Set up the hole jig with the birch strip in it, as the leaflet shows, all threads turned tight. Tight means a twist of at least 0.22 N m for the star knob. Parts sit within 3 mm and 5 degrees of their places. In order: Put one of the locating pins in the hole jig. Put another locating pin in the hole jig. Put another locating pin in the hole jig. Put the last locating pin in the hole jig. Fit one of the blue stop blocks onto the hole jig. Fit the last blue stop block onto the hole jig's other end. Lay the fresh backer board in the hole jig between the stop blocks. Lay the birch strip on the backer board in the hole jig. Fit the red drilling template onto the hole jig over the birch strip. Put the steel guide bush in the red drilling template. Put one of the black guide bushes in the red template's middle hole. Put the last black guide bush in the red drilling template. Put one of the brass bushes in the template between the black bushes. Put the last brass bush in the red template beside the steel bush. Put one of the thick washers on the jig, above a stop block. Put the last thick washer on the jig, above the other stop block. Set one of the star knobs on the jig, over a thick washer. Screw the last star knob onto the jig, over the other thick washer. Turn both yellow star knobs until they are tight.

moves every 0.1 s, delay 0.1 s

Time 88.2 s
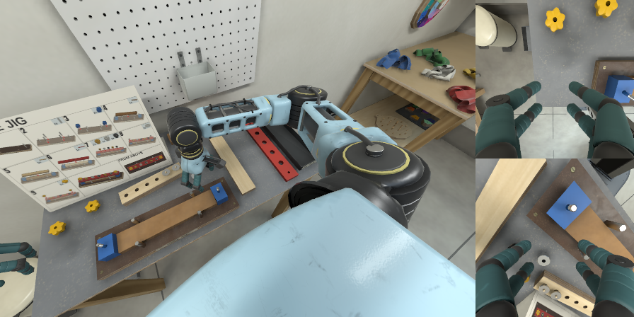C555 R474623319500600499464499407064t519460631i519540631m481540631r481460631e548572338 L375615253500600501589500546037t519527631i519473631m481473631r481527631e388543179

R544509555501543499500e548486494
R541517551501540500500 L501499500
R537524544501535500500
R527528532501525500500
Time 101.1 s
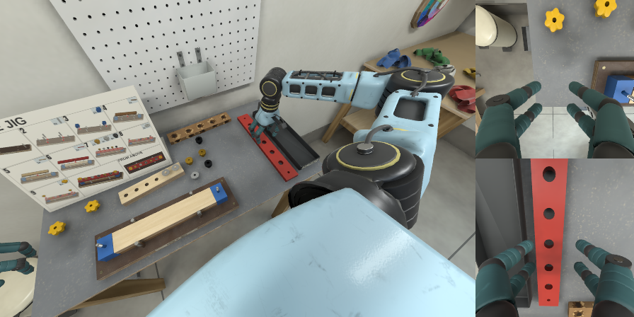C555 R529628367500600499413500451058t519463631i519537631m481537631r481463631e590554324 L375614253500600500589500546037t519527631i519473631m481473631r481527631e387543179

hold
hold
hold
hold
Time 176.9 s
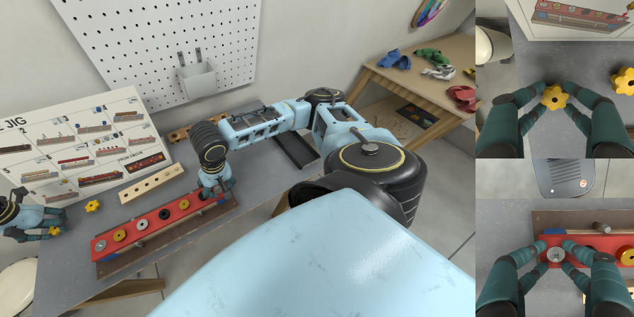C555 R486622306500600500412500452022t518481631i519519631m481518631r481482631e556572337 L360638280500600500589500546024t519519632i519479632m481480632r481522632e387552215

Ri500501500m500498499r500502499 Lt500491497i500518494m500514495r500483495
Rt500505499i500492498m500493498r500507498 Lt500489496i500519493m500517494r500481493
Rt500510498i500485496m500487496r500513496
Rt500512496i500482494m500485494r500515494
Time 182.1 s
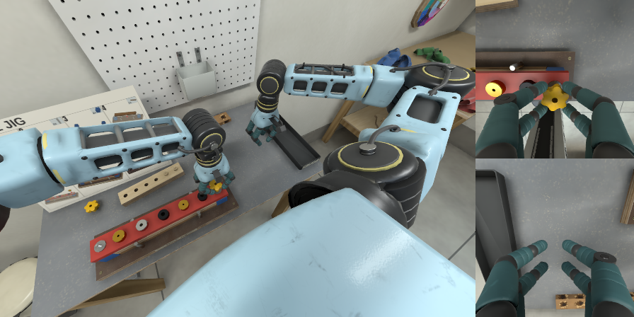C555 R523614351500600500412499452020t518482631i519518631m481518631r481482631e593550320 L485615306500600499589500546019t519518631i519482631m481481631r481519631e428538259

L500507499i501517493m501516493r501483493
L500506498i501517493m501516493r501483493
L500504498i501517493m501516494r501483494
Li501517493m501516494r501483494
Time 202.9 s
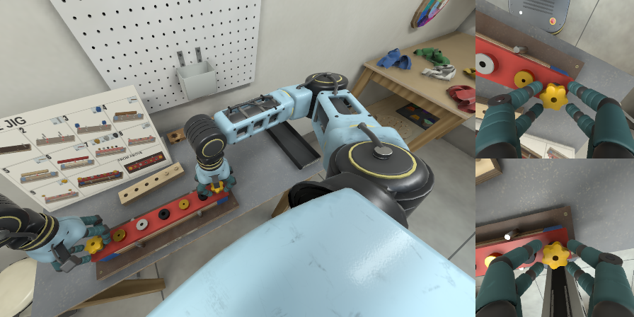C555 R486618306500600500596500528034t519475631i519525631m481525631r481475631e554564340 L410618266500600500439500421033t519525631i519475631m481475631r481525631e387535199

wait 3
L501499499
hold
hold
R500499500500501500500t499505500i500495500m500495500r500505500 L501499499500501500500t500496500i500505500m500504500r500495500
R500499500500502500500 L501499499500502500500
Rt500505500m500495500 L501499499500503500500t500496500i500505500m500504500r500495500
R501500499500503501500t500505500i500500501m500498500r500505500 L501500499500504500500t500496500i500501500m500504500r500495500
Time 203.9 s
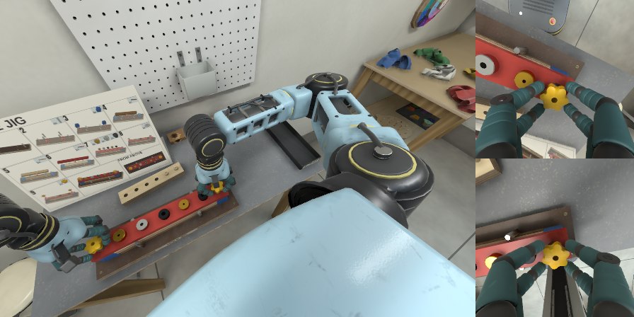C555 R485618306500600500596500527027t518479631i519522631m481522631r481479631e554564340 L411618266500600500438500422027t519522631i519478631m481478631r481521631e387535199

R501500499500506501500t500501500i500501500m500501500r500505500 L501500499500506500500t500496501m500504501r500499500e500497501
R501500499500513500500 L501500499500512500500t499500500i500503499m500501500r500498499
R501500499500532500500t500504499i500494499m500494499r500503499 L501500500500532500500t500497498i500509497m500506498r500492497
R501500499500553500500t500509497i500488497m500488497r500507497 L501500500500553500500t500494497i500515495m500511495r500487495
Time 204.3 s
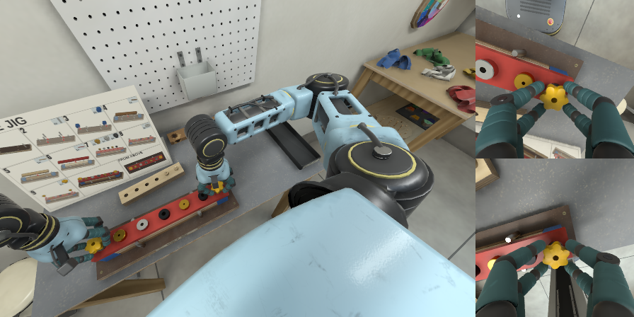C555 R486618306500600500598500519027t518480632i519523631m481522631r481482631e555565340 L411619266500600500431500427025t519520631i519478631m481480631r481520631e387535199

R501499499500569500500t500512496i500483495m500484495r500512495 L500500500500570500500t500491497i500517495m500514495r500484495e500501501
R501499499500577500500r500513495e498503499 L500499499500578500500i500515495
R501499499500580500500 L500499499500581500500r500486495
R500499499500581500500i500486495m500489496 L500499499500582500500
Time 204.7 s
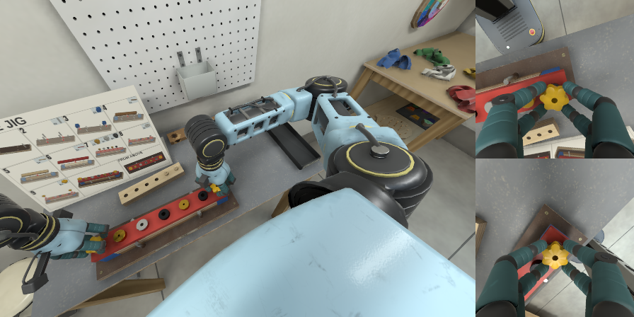C555 R485618306500600500587500450022t519482631i519519631m481518631r481483630e554566339 L411619266500600500400500491021t519518630i519481631m481482630r481517631e386535199

R501499499499581500500 L501499499500582500500i500515495
R501499499499581500500 L501499499500582500500e500500501
R501499498499581500500 L500499499500582500500
R501499498500581500500 L500499499501583500500
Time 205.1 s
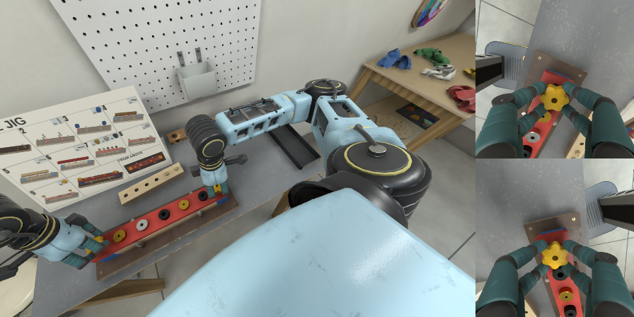C555 R486618306500600500517500402021t519482631i519519631m481518631r481483630e555568338 L411619266500600500430500571021t519518630i519481631m481481630r481517631e386536199

R500499498500581500500 L500499499501583500500
R500499498500581500500e499505499 L500499499501583500500e500501500
R500499498499581500500 L500499499500582500500
R500499498499581500500 L500499499500582500500
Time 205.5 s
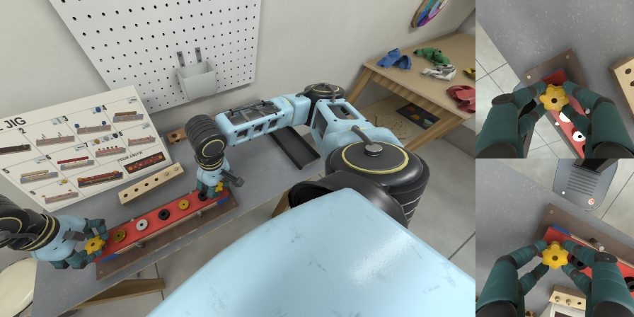C555 R485618306500600500436500424021t519482631i519519631m481518631r481483630e554570338 L411619266500600500511500599021t519518630i519480631m481481630r481517631e386537198

R500499498499582500500 L500499499500582500500
R500499498500582500500 L500499499501582500500e500501500
R499499498500581500500 L500499499501582500500
R499499498500581501500 L499499499501582500500
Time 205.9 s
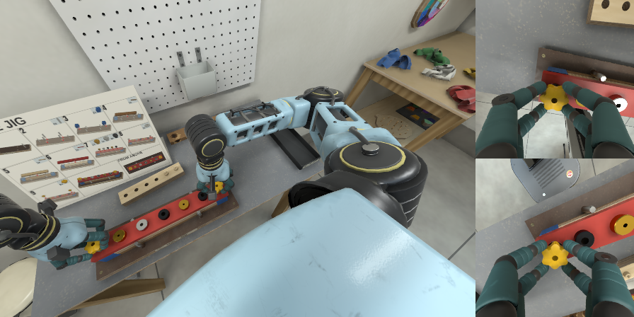C555 R486618306500600500400500501021t519482631i519519631m481518631r481483630e555572337 L411619266500600500584500554021t519518630i519481631m481481630r481517631e386537198

R499499498500581501500 L500499499500583500500e500500501
R499499498500581501500 L500499500500583500500
R499499498500581500500 L500499500500582500500
R499499498500581500500e499507497 L500499500500582500500e501500500
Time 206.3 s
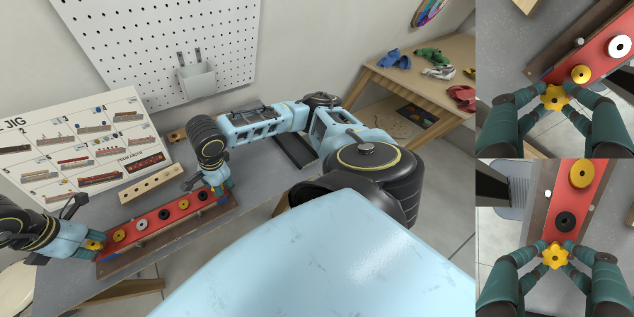C555 R486618306500600500437500577021t519482631i519519631m481518631r481483630e555575336 L411619266500600500595500468021t519518630i519481631m481482630r481517631e386537198

R499499499500581501500 L500499500500582500500
R499499499500581501500 L500499500500582500500
R499499499500582501500 L500499500500582500500e500500501
R499499499500578500500 L500499500500578500500
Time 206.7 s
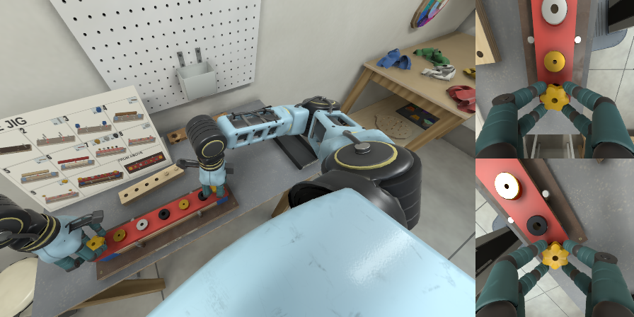C555 R486618306500600500519500598021t519482631i519519631m481518631r481484630e555578335 L411619266500600500536500407021t519518630i519481631m481482630r481518631e386538198

R499499499500557500500 L500499500500558500500
R499499500500533500500 L500499499500534500500
hold
hold
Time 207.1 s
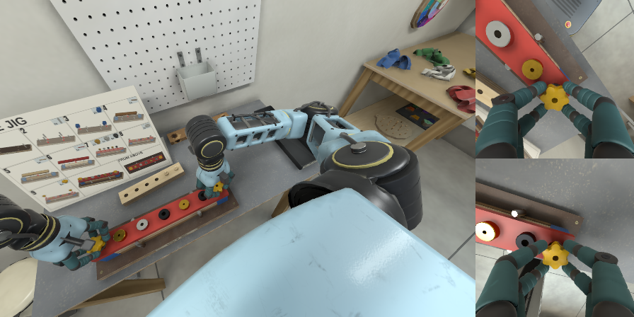C555 R486619306500600500571500571021t519483631i519520631m481518631r481484630e555581334 L411619266500600500477500403021t519518630i519481631m481482630r481518631e386538198

Lt499494498i500512496m500510496r500489496
Lt499496499i500510497m500508497r500491497
Rt500507498i500489496m500491497r500509497 Lt500497499i500508498m500506498r500494498
Rt500502499i500496499m500497499r500503499 L501499500500499500500t500499499i500503499m500502499r500498499
R500499500501498500500t500499500i500501500m500501500r500499500 L501499500500498500500t500501500i500499500m500499500r500501500
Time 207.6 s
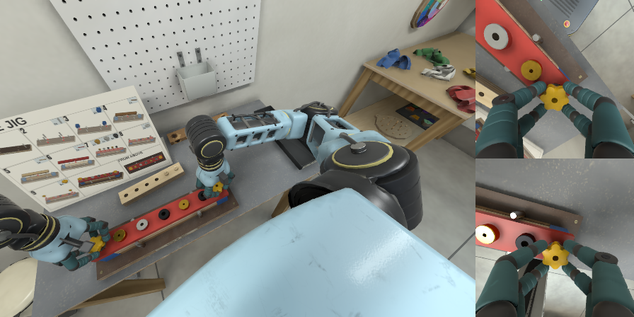C555 R485619306500600500572500569022t519482631i519520631m481519631r481484630e554581334 L411619266500600500475500403022t519519630i519480631m481481630r481518631e386538198

R500499500501496500500t500497500i500503500m500503500r500497500 L501500499500496500500t500503500i500497500m500497500r500503500
R500499500500490500500t500495500i500505500m500505500r500495500 L500500499500491500500t500504500i500496500m500496500r500504500
R500499500500471500500t500494500i500505500m500506500r500493500 L500500499500471500500r500503500
R500500499500448500500i500503500m500506500r500493500 L501499499500449500500t500501500e501498502
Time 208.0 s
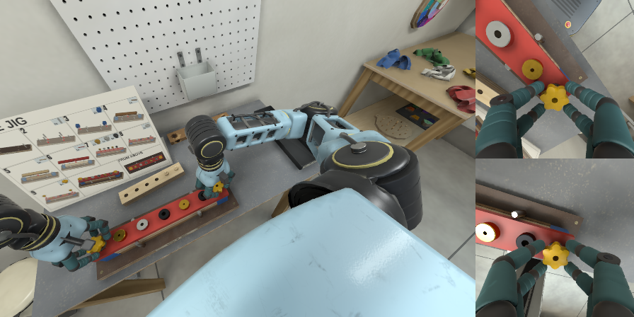C555 R485618306500600500568500573030t519478631i519524631m481523631r481480631e554581334 L411619266500600500480500402029t519523630i519477631m481478630r481522631e386538198

R501500499500431500500i500501500r500496500 L501499499500430500500t500501500r500502500
R501500499500422500500i500499500m500500501e501488506 L501499499500422500500i500499500m500499500r500502500
R501499500500420500500m500498500 L501499499500418500500t500501501m500498501r500502500
R501499500500419500500m500498500 L501499500500417500500t500501501
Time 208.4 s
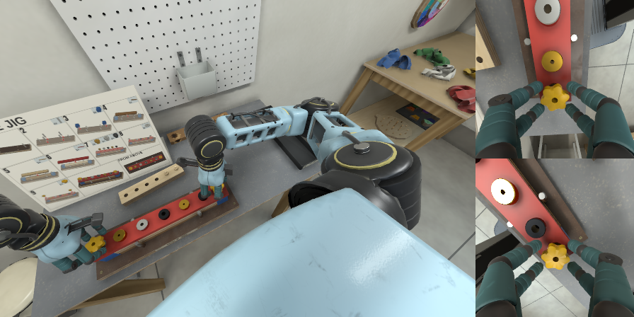C555 R485618306500600500504500600035t519475631i519526631m481527631r481475631e554578335 L411619266500600500549500413032t519524630i519476631m481477631r481524631e386538198

R500499499500418500500 L501500500500417500500e500498501
R501500499500418500500 L500500499500417500500
R501500499500418500500 L501500499500417500500
R501500500500418500500 L501499499500417501500e500498501
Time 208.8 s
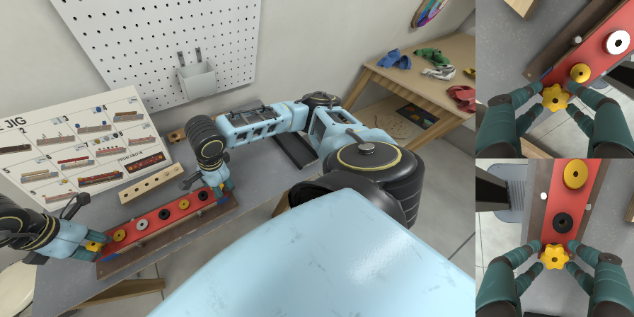C555 R485618306500600500425500567034t519475631i519525631m481525631r481475631e554575336 L411619266500600500599500484033t519525631i519475631m481475631r481525631e386538198

R501499500500418500500 L501499499500417501500
R500499500500418500500 L501499500500417501500e500496501
R500499499500418500500 L501499500500417500500
R501500499500418500500 L501499500501417500500
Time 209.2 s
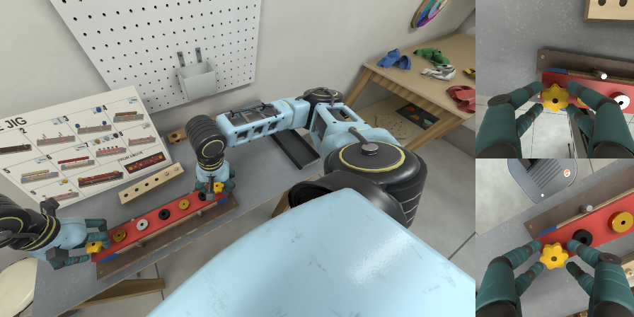C555 R485618306500600500401500484034t519475631i519525631m481525631r481475631e555572337 L411619266500600500574500567033t519525631i519475631m481475631r481525631e386537199

R501500499500418500500 L501500499500417500500e501496502
R501500499500419500500e499490503 L501500499500418500500
R501499499501419500500 L501500499500418500500
R501499500501419500500 L500499500500417500500
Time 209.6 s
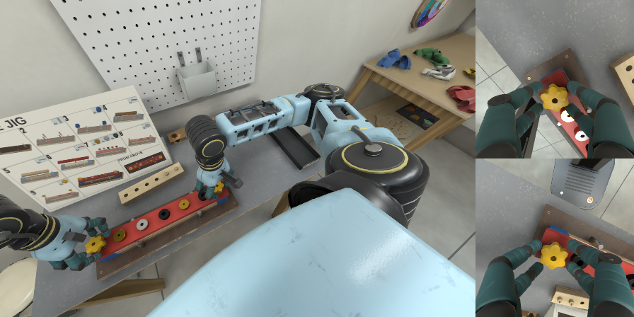C555 R485618306500600500449500414034t519475631i519525631m481525631r481475631e555570338 L411619266500600500494500600033t519525631i519475631m481475631r481525631e386536199

R500499500501418500500 L500499499500417500500
R500499499500418500500 L500499499500417500500e501499503
R500500499500418500500 L501499499500417500500
R501500499500418500500 L501500500500417500500
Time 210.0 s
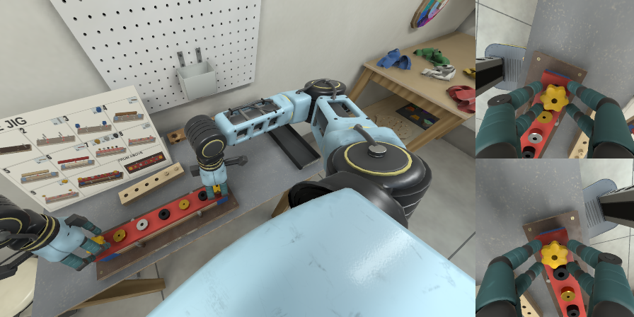C555 R485618306500600500534500406034t519475631i519525631m481525631r481475631e554568339 L411619266500600500418500558033t519525631i519475631m481475631r481525631e386536199

R501500500500418500500 L501500499500417500500e501498503
R501499499501418500500 L500500499500417500500
R501499499501418501500e500491502 L500499499500417500500
R501499499500422501500 L501499499500421500500
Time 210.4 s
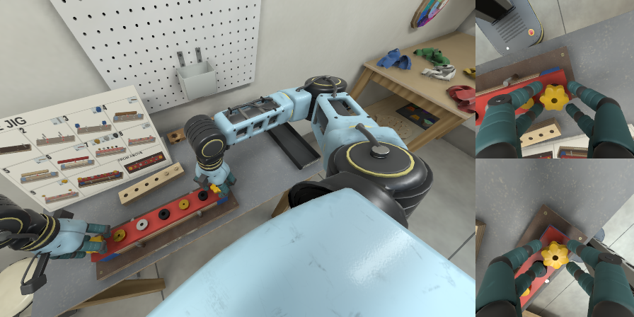C555 R485618306500600500595500467034t519475631i519525631m481525631r481475631e554566339 L411619266500600500404500472033t519525631i519475631m481475631r481525631e386535199

R501500500500443500500 L501499499500442500500
R501500500500467500500 L501500500500466500500
hold
hold
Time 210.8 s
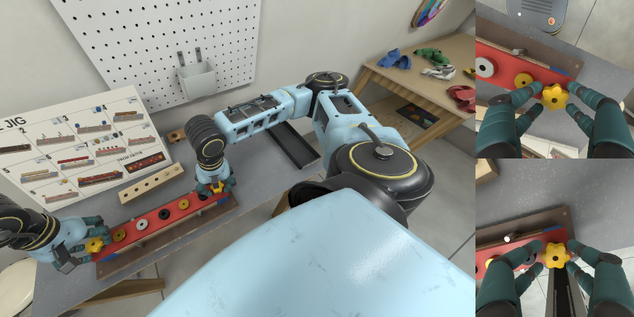C555 R485618306500600500596500526034t519475631i519525631m481525631r481475631e554564340 L411619266500600500437500422033t519525631i519475631m481475631r481525631e386535199

hold
hold
R500499499500501500500t500505500i500495500m500495500r500504500 L501499499500501500500t499494500i500505500m500506500r500495500
R500499499500502500500 L501499499500502500500
R500499499500503500500t500505500i500494500m500495500r500504500 L500499499500503500500t500494500i500506500m500506500r500495500
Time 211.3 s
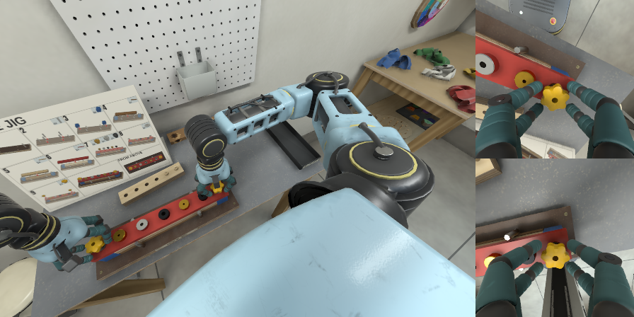C555 R486618306500600500596500528032t519476631i519524631m481524631r481475631e554564340 L411619266500600500439500421031t519523631i519476631m481476631r481524631e386535199

R501499499500504500500t500505500i500499500m500495500r500504500 L500499499500504500500t500500499i500506500m500506500r500495500
R501500499500506500500t500505500m500499500r500504501 L500500499500506500500t500498499i500502499m500502499r500499500
R501500499500512500500t499500500r500504501 L501500499500512500500t500494498i500508497m500507497r500494498
R500500499500531500500r500505500 L500500499500532500500t500490497i500513495m500512495r500489496e500498501
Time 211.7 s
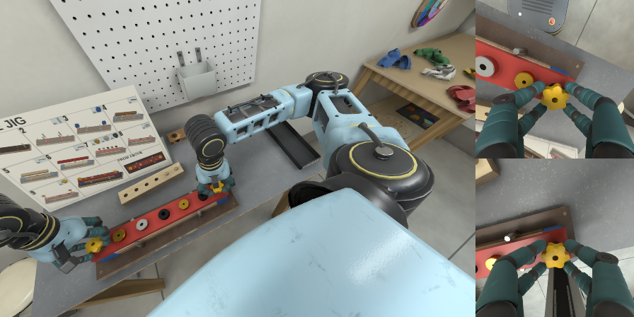C555 R485618306500600500597500524024t519481631i519521632m481521632r481480631e554564340 L411619266500600500436500423026t519521631i519479632m481480632r481520631e386535199

R501500499500553500500t500503499i500496499m500496499r500502499 L501499499500554500500t500492498i500512496m500511497
R501500499500569500500t500508498i500491497m500490497r500506497 L501499499500570500500m500510497r500491497
R501500499500577500500t500511496i500486495m500485495r500511495 L501499499500578500500t499492498i500513496m500511496r500491497e500501501
R501500499500580500500t500511496i500484494m500484494r500514494 L500499499500581500500t499491497i500515495m500513495r500489496
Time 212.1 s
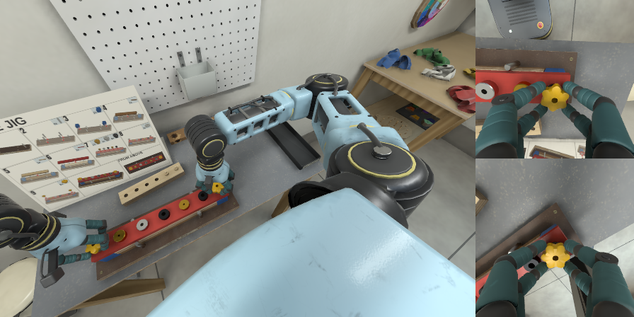C555 R486618306500600500598500480023t519482631i519520631m481520631r481482631e554565339 L411619266500600500409500460023t519519631i519480631m481482631r481518630e386536199

R501499498500581500500i500485495r500514495 L500499499500582500500t499490497i500516494m500514495r500488496
R501499498500581500500m500486495 L500499499500583500500e500501501
R500499498500581500500 L500499499500583500500
R500499498500581500500e498504499 L500499499501583500500
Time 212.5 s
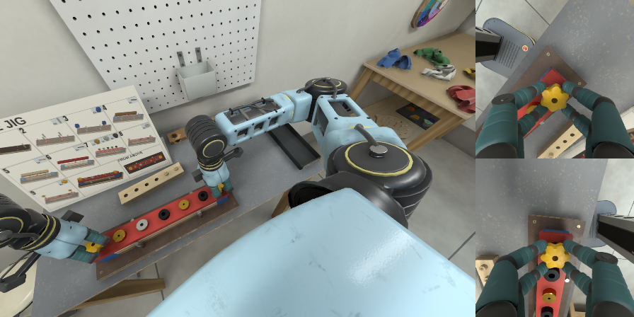C555 R486618306500600500548500412020t519483631i519519631m481518631r481483630e555567339 L411619266500600500410500544021t519518631i519480631m481482631r481518630e386536199

R500499498499582500500 L500499499501582500500
R500499498499582500500 L500499499501582500500
R500499498499581500500 L500499499500582500500e500500501
R500499498500581500500 L500499499500582500500
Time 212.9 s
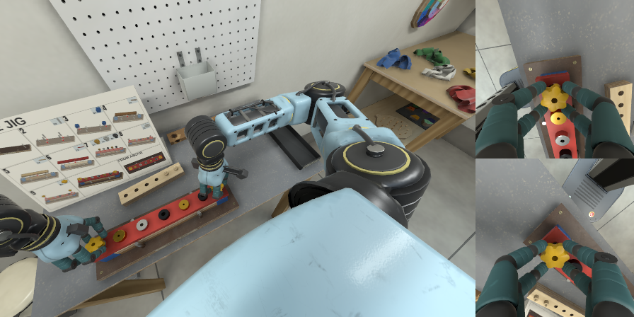C555 R485619306500600500463500407020t519482631i519519631m481518631r481483631e555569338 L411619266500600500478500598021t519518631i519480631m481482631r481518630e386537198

R500499498500581500500 L500499499500582500500
R500499498500581500500 L500499499500583500500e500499501
R500499498500581501500 L500499499501583500500
R499499498500581501500 L500499499501583500500
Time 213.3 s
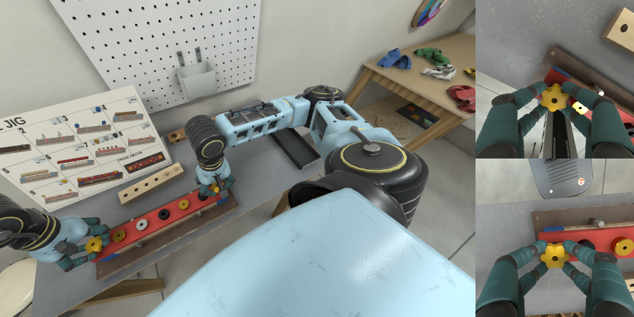C555 R486618306500600500405500469020t519482631i519519631m481518631r481483631e554572337 L411619266500600500562500579021t519518631i519481631m481482631r481518630e386537199

R499499498500581501500e500506498 L500499499500582500500
R499499498499581501500 L500499500500582500500
R499499498499581501500 L500499500500582500500e500498501
R499499498500581501500 L500499500500582500500
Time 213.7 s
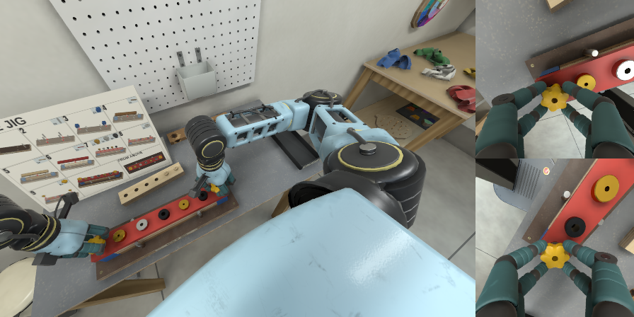C555 R486619306500600500415500553020t519482631i519519631m481518631r481483631e555574337 L411619266500600500600500501021t519518631i519481631m481482631r481518630e386538198

R499499499500582500500 L500499500500583500500
R499499499500582500500 L500499500500583500500
R499499499500582501500 L500499500500583500500e500501501
R499499499500581501500 L500499500500582500500
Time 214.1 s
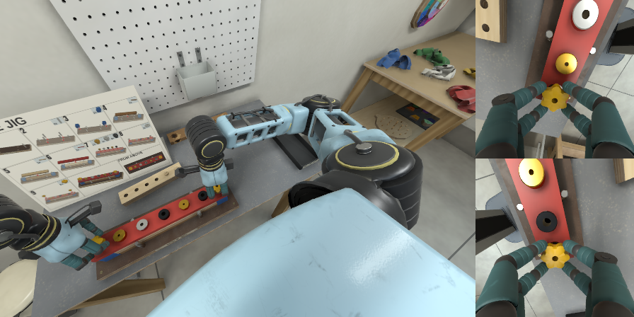C555 R486619306500600500487500599020t519483631i519519631m481518631r481483631e555577336 L411619266500600500564500423021t519518631i519481631m481482631r481518630e386538198

R499499499500577501500e499509496 L500499500500578500500
R499499499500557500500 L500499499500557500500
L501499499500534500500
hold
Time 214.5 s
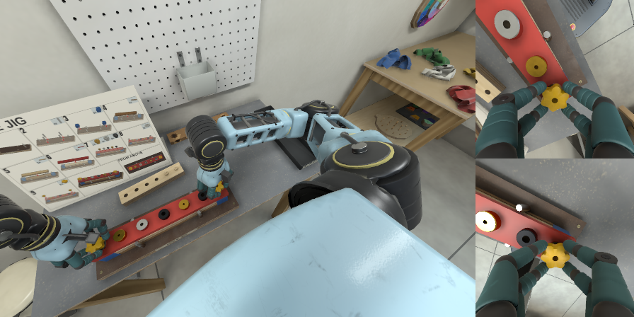C555 R486619306500600500564500577020t519483631i519519631m481518631r481483630e555580334 L411619266500600500486500401021t519518631i519481631m481482631r481518630e386538198

Lt499492498i501513496m501512496r501490497
Lt499494498i501510497m501509497r501493498
Li501510497m501509497r501492498
Rt500508498i500489497m500489497r500510497 Lt500495499i501508498m501507498r501494498
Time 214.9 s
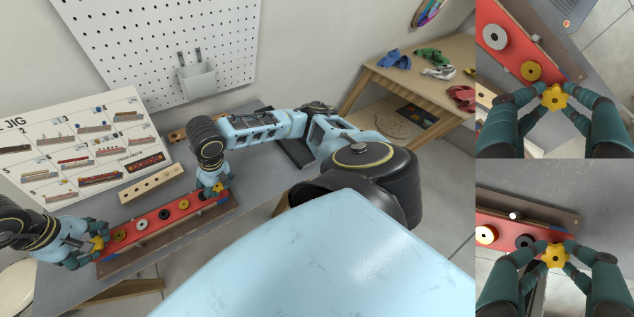C555 R486619306500600500572500569021t519483631i519519631m481519631r481483631e555581334 L411619266500600500474500403022t519519631i519481631m481482631r481518631e386538198

Rt500503499i500496499m500496499r500503499 L500499499500499500500t500498499i500503499m500502499r500498499
R500499499500498501500t500499500i500501500m500501500r500499500 L500499499500498500500t500501500i500499500m500499500r500501500
R500499500500496501500t500497500i500503500m500503500r500497500 L500499499500496500500t500503500i500497500m500497500r500503500
R500500500500491500500t500495500i500504500m500504500r500495500 L501499499500491500500t500505500i500495500m500495500r500505500
R500500500500471500500t500493500i500505500m500505500r500493500 L501500499500471500500t500506500i500495500m500494500r500506500e500499501
R500500499501449500500t500495500m500505499r500494500 L501500499500448500500t500504500i500496500r500505500
